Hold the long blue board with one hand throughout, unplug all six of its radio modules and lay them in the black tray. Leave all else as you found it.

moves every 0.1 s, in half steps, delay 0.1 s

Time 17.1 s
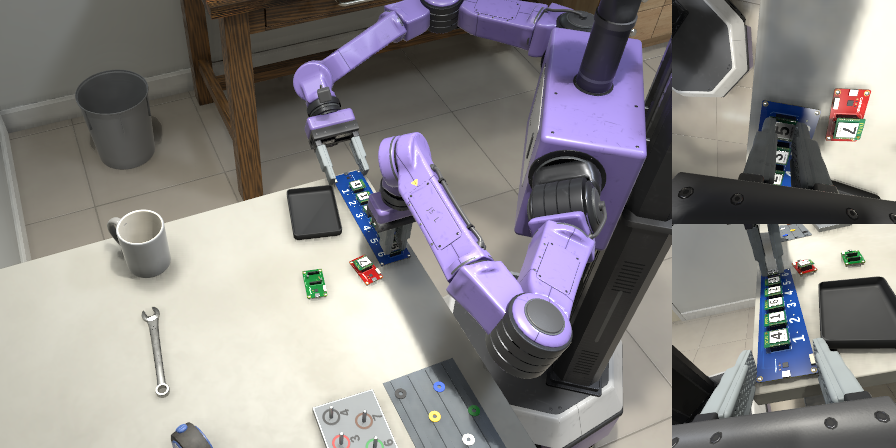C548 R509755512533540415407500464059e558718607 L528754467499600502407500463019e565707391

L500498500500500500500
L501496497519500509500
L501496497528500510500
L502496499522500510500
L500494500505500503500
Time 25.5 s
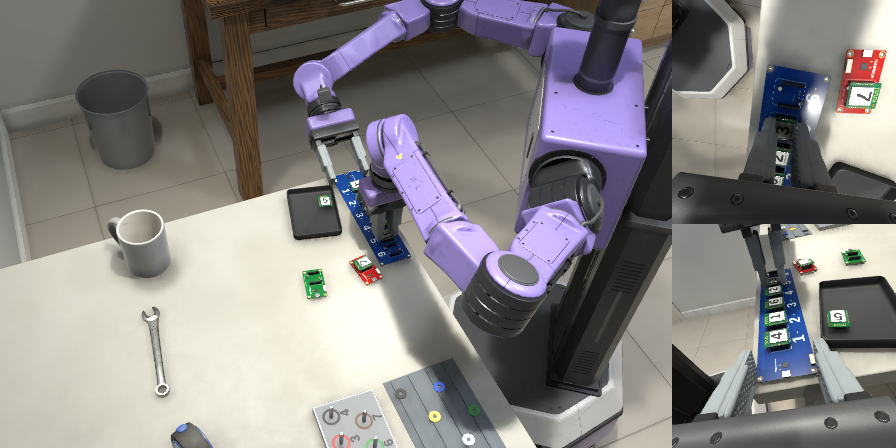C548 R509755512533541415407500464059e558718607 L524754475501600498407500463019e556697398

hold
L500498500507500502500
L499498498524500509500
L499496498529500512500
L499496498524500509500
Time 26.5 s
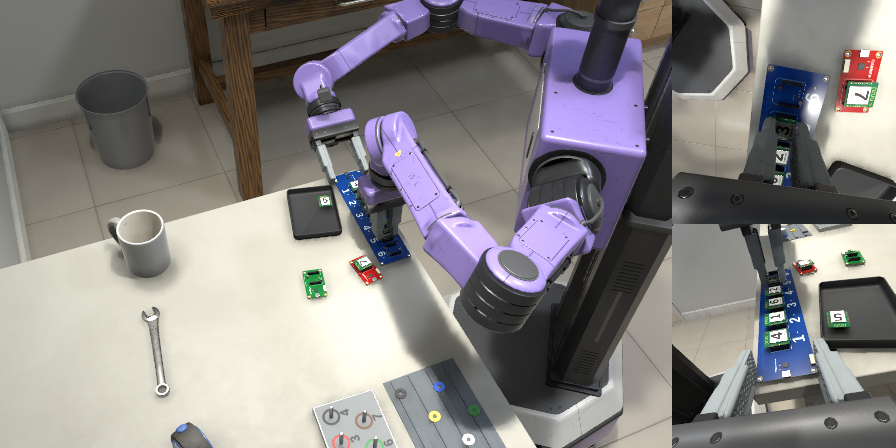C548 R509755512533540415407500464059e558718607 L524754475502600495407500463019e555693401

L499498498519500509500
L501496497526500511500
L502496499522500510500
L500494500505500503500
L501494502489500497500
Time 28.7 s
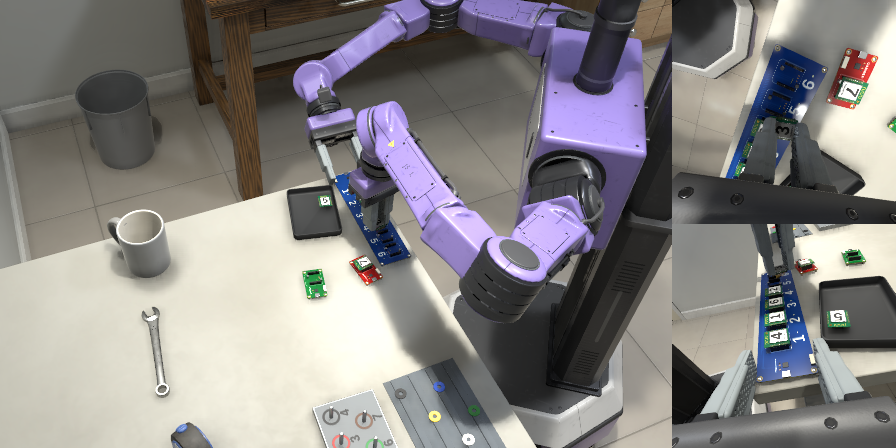C548 R509755512533541415407500464059e558718607 L519749477500600500420500441019e555691401

L447498517500452500500e477472534
L447500517501452502500e477474534
L448500516501452502500e479476534
L453500517501452502500e481478533
L455500516501452502500
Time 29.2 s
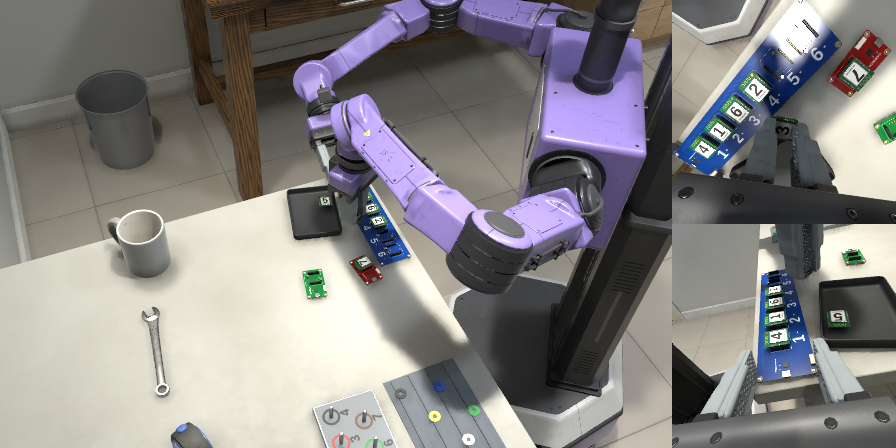C548 R509755512533541415407500464059e558718606 L508749480500600500447500415019e550685409

L459502515500452500500
L462504512500452500500
L466506511500452500500
L471508509501452502500
L481514506501452502500e492492515
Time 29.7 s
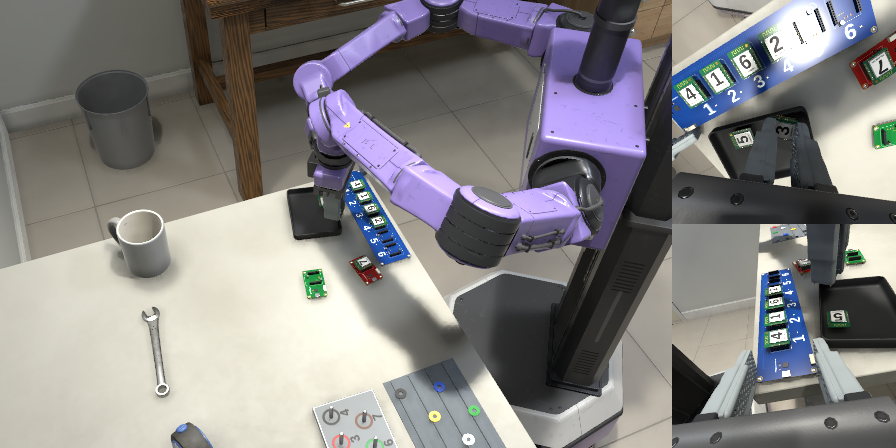C548 R509755512533541415407500464059e558718607 L501749483500600500475500403019e548681415

L490518503501452502500e495496510
L498522501500452500500
L500522500500454500500
L500518500500468500500
L500516500500482500500
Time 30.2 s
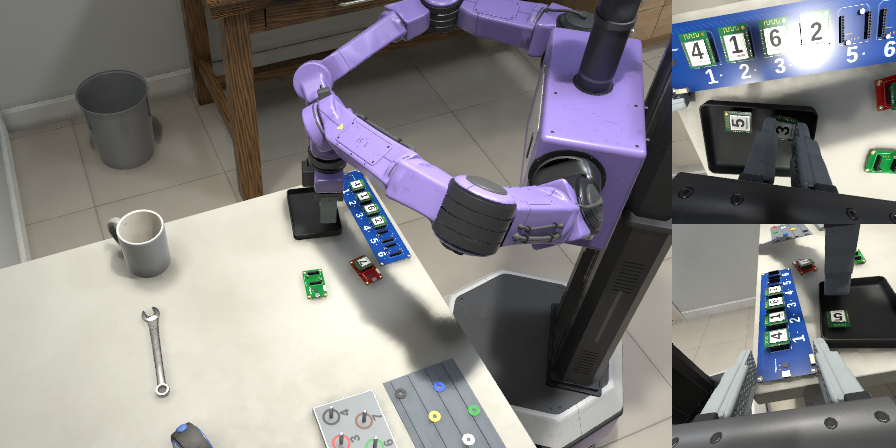C548 R509755512533541415407500464059e558718607 L498753484500600500508500400019e547679418

hold
L500508500
hold
hold
hold
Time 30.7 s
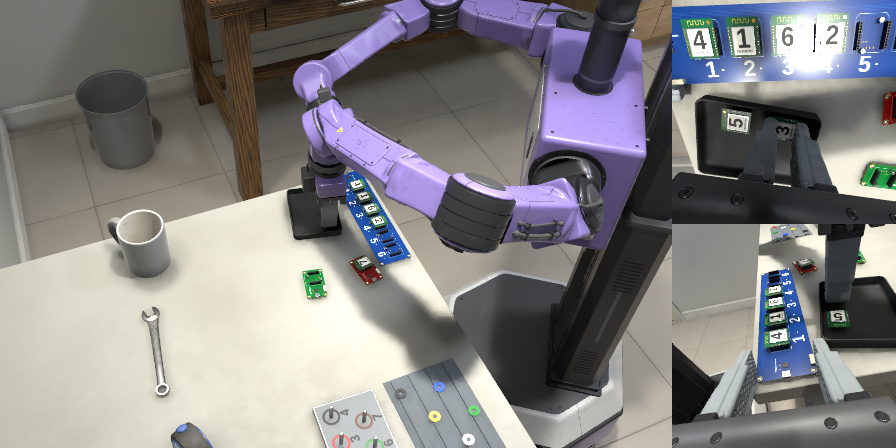C548 R509755512533541415407500464059e558718607 L498755484500600500516500401019e546679418

hold
L500500500500500500510
L500500500500500500506
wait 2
L500496500
L501490502
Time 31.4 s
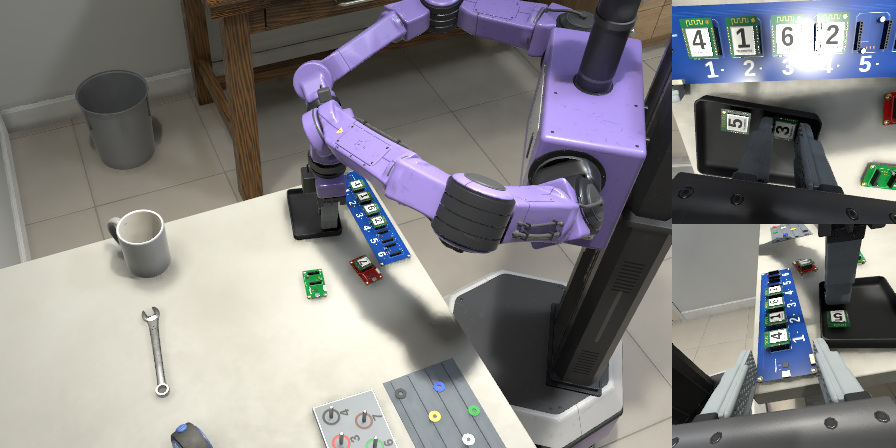C548 R509755512533541415407500464059e558718607 L498755484500600500516500401025e546679418

L503480501503508501500
L503474501503522501500
L510472499505536503500
L523476499505544503500e513518467
L535484497506548505511
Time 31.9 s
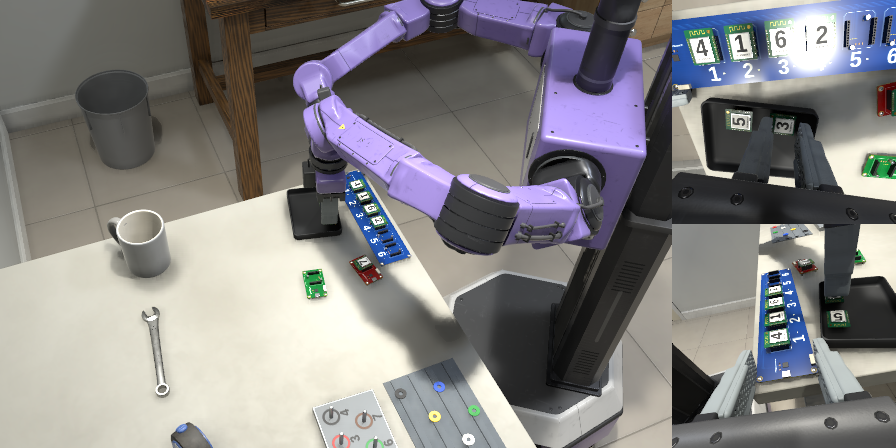C548 R509755512533541415407500464059e558718607 L499752484499600501507501400025e548679417

L545490496506548505500
L549494497506548505500
L550496499506548505500
L548498500506548505500
L546500498506548505500
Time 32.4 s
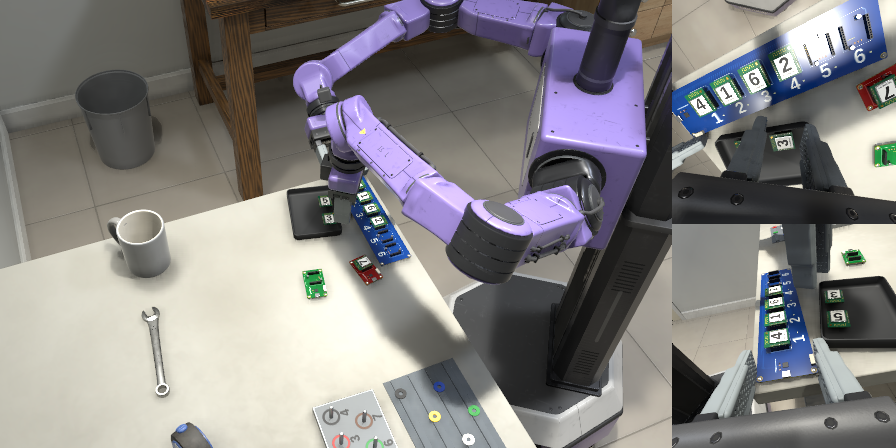C548 R509755512533541415407500464059e558718607 L507749483497600506473505404036e551684409

L544502499506548506500
L541502498504548507500e516538465
L539504498504548507500
L537504499504548507500
L533506498505548509500
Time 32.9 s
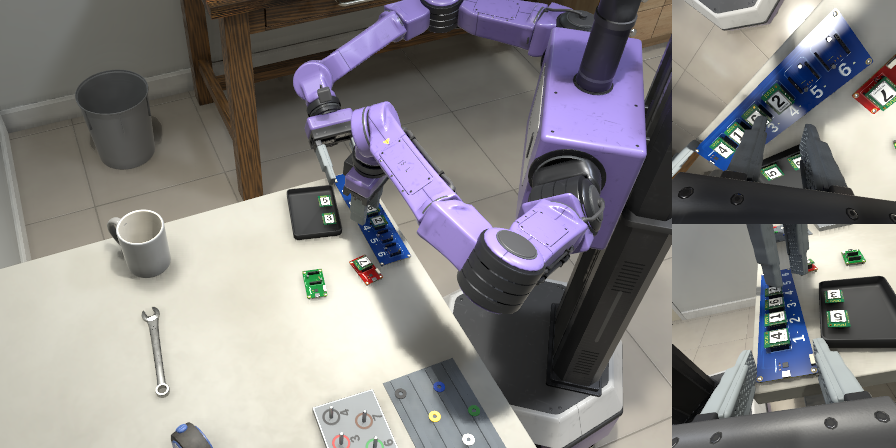C548 R509755512533541415407500464059e558718607 L516749483495599511443506418036e555690402

L529508499505546509500
L523512499503546510500
L515516500503546510500
L508518500503548510500
L504516501504548511500
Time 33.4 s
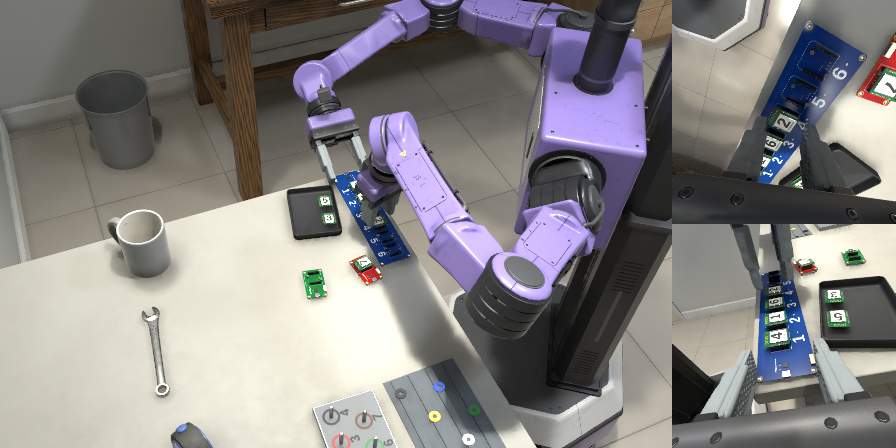C548 R509755512533541415407500464059e558718607 L522752483493598516417504444036e558698396

L502516499503540510500
L500514500
L500512500
L500508500
hold
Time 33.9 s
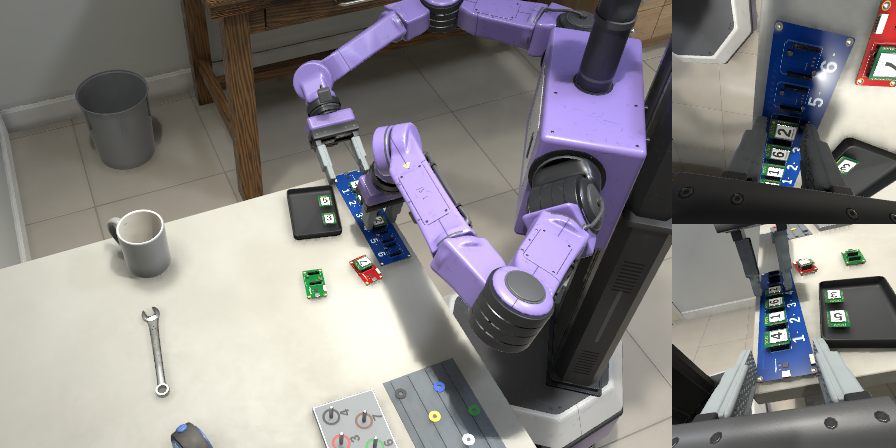C548 R509755512533541415407500464059e558718607 L522755483492598519407500463036e559701395

hold
L500502500
L500502500500500500464
hold
L500500500
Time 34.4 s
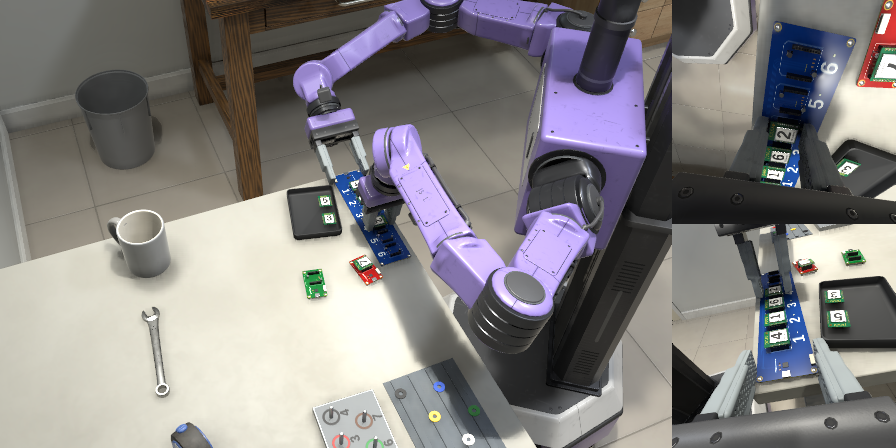C548 R509755512533541415407500464059e558718607 L522755483492598519407500463027e559701395

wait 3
L500500500492500496500
L500498500486500494500
L501498502483500493500
L501498502
L500498500508500504500
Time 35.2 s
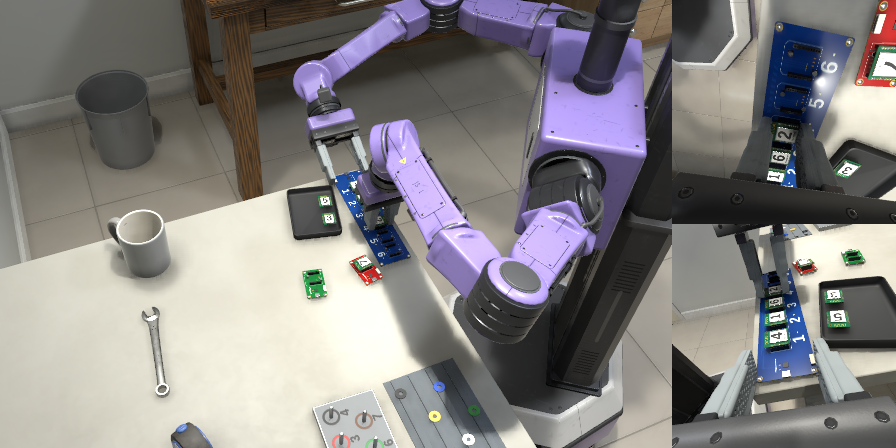C548 R509755512533540415407500464059e558718607 L522755483495599514407500463027e557697398

L500496500524500509500
L499496498529500512500
L500496500522500510500
L500496500500500500500
L501496502481500491500
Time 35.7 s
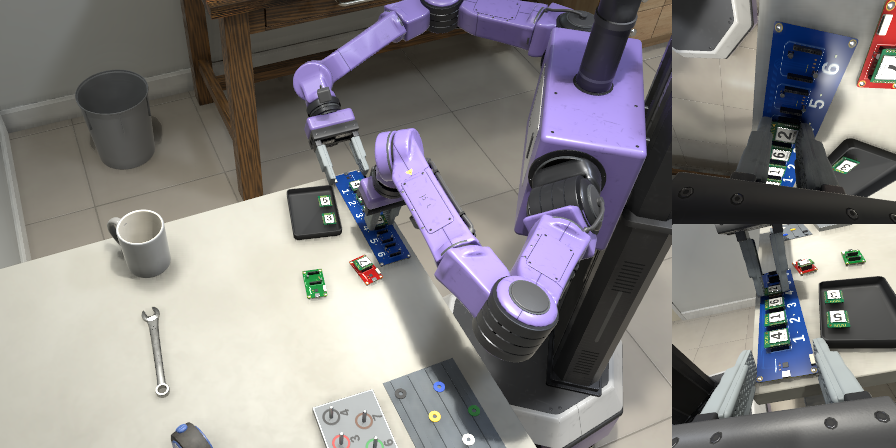C548 R509755512533541415407500464059e558718607 L522755483490596525407500463027e562705393

L499496503474500489500
L499496503479500492500
L500496500500500500500
L502496499519500509500
L501496497529500512500
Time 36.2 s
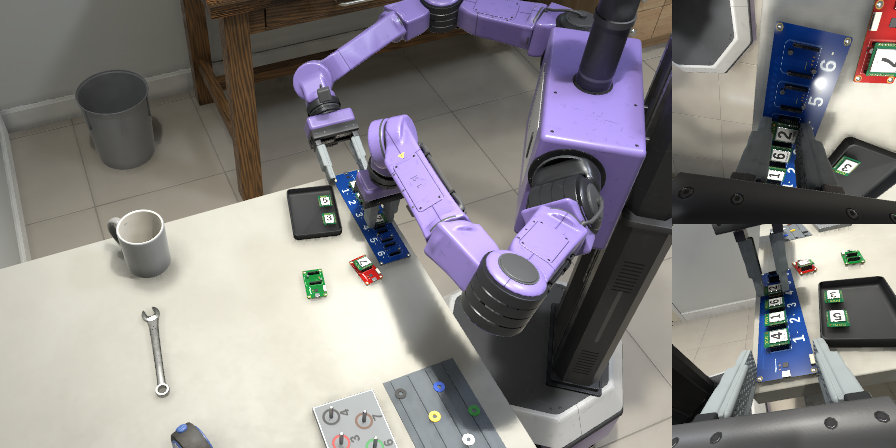C548 R509755512533540415407500464059e558718607 L522754483495599513407500463027e557697398

L502496499522500510500
L500496500505500503500
L499496503488500495500
L499492503486500494500
L498488501
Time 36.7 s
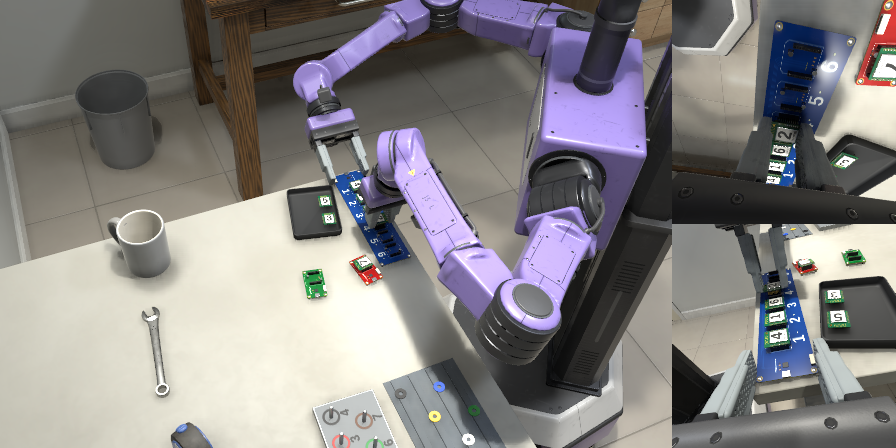C548 R509755512533541415407500463059e558718607 L522753483490597523407500463027e561703393

L500482500
L502480499e499496503
L500484500e498502501
hold
L500496500
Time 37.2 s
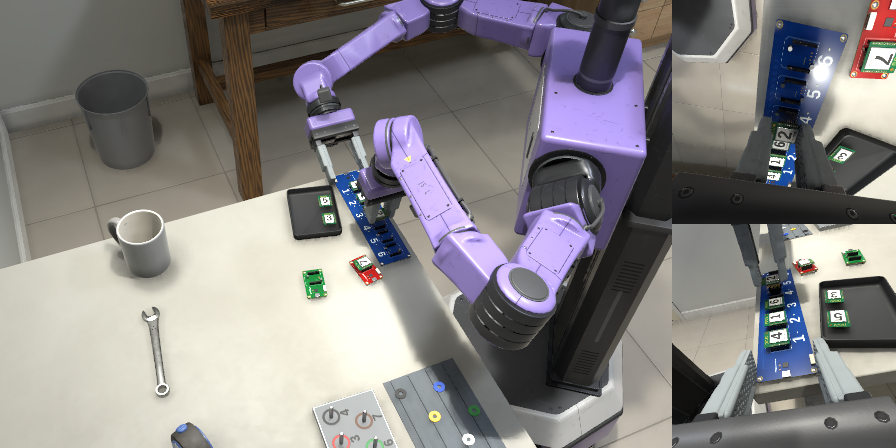C548 R509755512533541415407500464059e558718607 L522750483492598519407500463027e559700395

hold
hold
hold
L490500503499486498500
L482498508497470497500
L470498512497458497500
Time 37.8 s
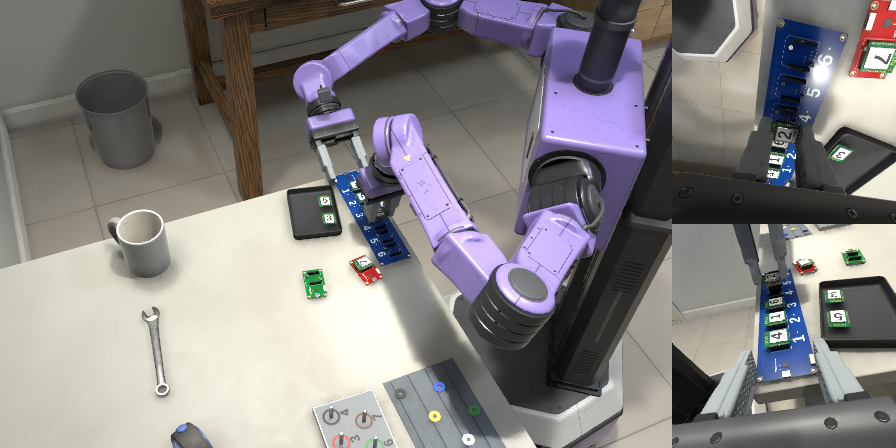C548 R509755512533541415407500464059e558718607 L521750483492598519409500460027e559700395

L463496516497454497500
L454496519497452499500
L446496521497452499500
L440498523497452499500
L438498524497452499500
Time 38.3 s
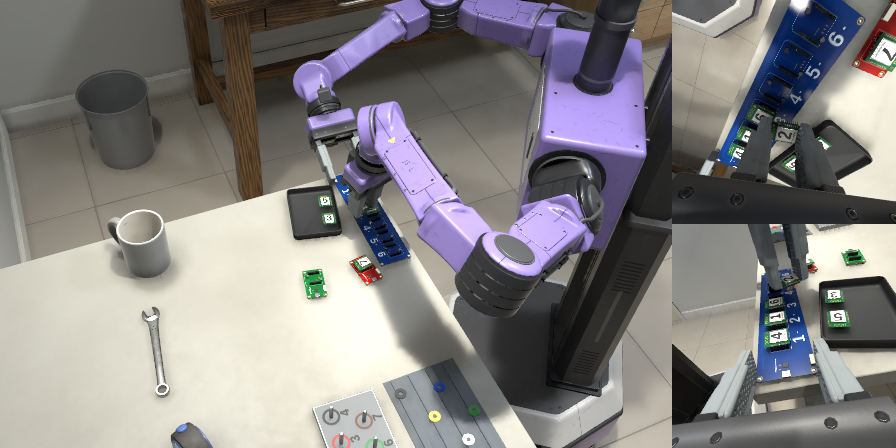C548 R509755512533541415407500464059e558718607 L513749486489599513426501433027e554691402

L438498524498452501500e468466550
L440498523499452503500
L441500521501452502500
L445500519501452502500
L449502518501452502500
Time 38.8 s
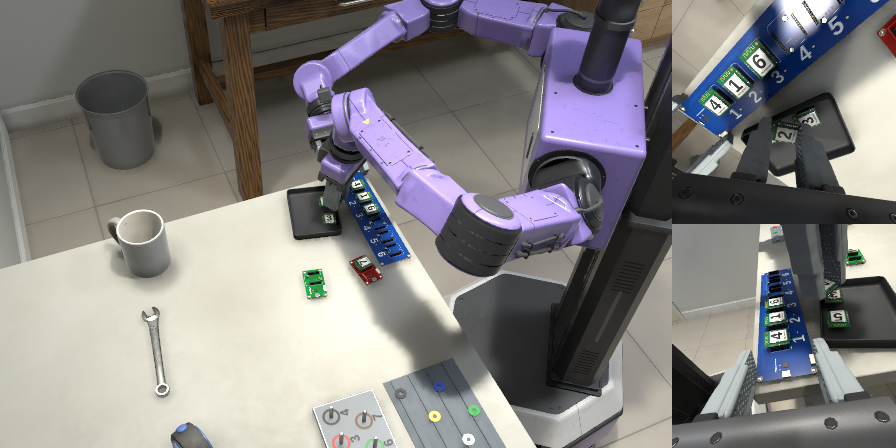C548 R509755512533541415407500464059e558718607 L499749491486599507456500410027e547682414

L454502519499452503500
L457504518499452504500
L463506516499452504500e484480543
L472512511502454506500
L483518505502454506500
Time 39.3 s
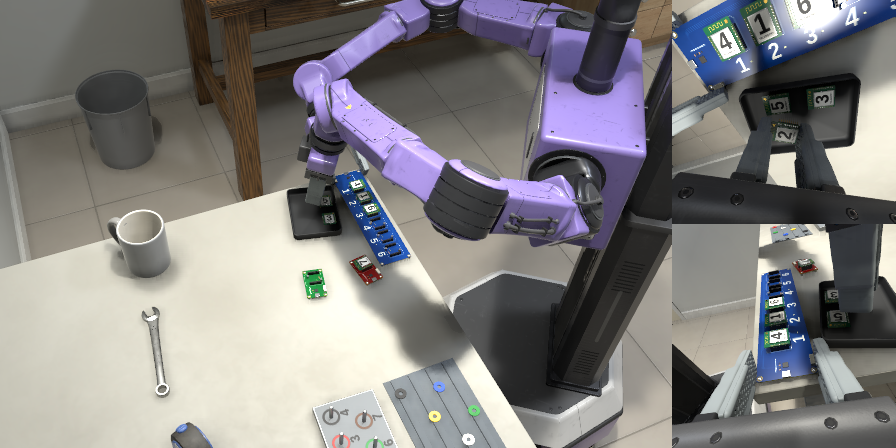C548 R509755512533541415407500464059e558718606 L492750494483598502485499401027e544678423

L490522503502452506500
L496522501502454506500
L500520500501468504500
L500518500501482502500
L500514500
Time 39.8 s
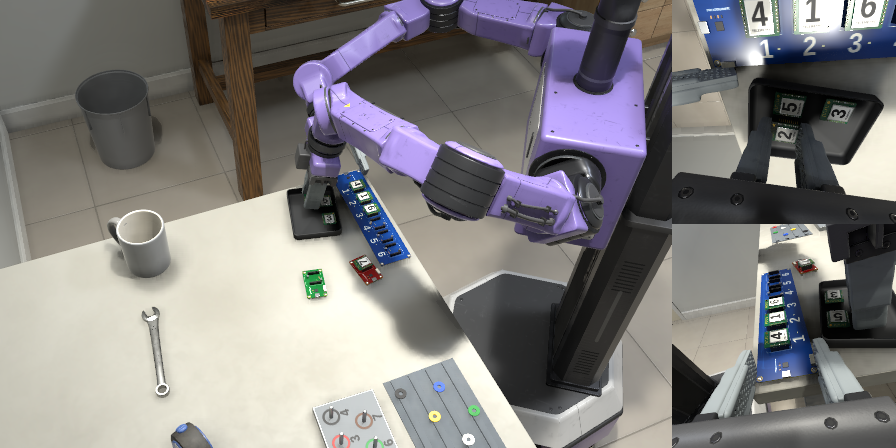C548 R509755512533541415407500464059e558718606 L490754495479598497515500401027e543674429

L500510500
hold
hold
hold
L500500500500500500510
L500500500500500500506
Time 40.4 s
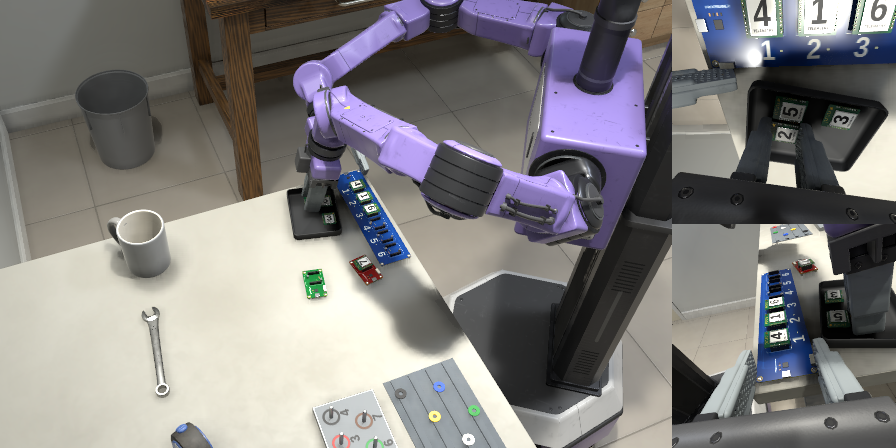C548 R509755512533541415407500464059e558718606 L490756495479598497516500401027e543674429

hold
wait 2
L500492500
L502484499500502500500e502502493
L504474499502516499500
L508470500501530497500
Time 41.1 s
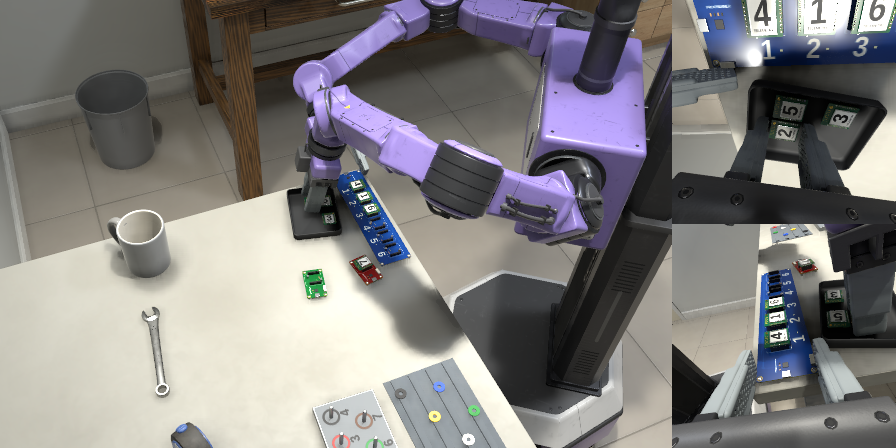C548 R509755512533541415407500464059e558718606 L490754495479598497515500401033e543675428

L520474498503542497500
L536480495501546497503
L548488493504548499500
L556492493504548501500e522528443
L558496492504548501500e522532443
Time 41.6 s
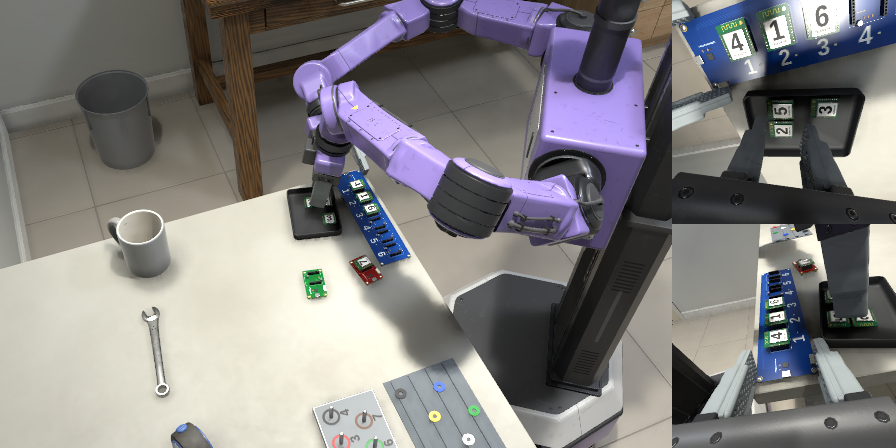C548 R509755512533541415407500464059e558718607 L496750494481598505486502401036e547678419

L558498492503548501500e521534445
L556498493503548501500
L552500492503548501500
L548500493503548503500
L546502494505548503500
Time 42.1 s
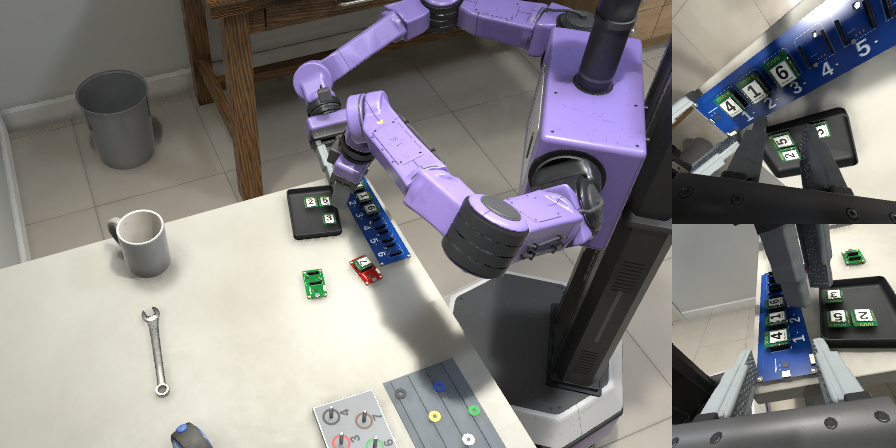C548 R509755512533541415407500464059e558718607 L506750493482598513457504410036e550683410

L544502494506548505500
L540504494504548505500
L536506495504548507500
L532506496504548507500
L527510498505546509500
